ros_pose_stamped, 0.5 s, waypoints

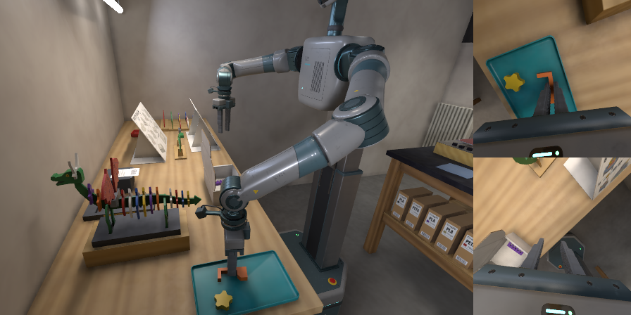R 478 -220 1092, 0 0 -100, -82 -57 0, 44. L 632 496 898, 0 0 -100, -21 -98 0, 9. Base. Camera 786 983 1478, -28 -87 -40, -96 29 4
right_pose: {position: {x: 0.4780, y: -0.2202, z: 1.0917}, orientation: {x: -0.886, y: 0.463, z: -0.001, w: 0.002}}
right_gripper: {position: 0.0440}
left_pose: {position: {x: 0.6322, y: 0.4959, z: 0.8977}, orientation: {x: 0.994, y: -0.106, z: -0.001, w: 0.002}}
left_gripper: {position: 0.0090}
base: {forward: 0.0000, left: 0.0000, turn_left: 0.000}

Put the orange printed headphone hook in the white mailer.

right_pose: {position: {x: 0.4780, y: -0.2206, z: 1.0916}, orientation: {x: -0.886, y: 0.463, z: -0.004, w: 0.002}}
left_pose: {position: {x: 0.6206, y: 0.4672, z: 0.9740}, orientation: {x: 0.995, y: -0.103, z: 0.001, w: 0.000}}
left_gripper: {position: 0.0000}
base: {forward: 0.0002, left: 0.0000, turn_left: 0.000}
